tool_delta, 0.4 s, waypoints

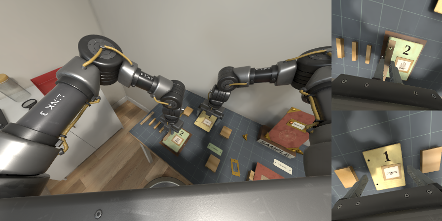R 255 566 384, 0 100 0, 80 0 -60, 110. L 28 560 293, 0 100 0, 80 0 -60, 15. Base. Camera 608, 0 79 62, 100 0 0

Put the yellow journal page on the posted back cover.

R500499518500500500500 L501499511500500500497 B500500500
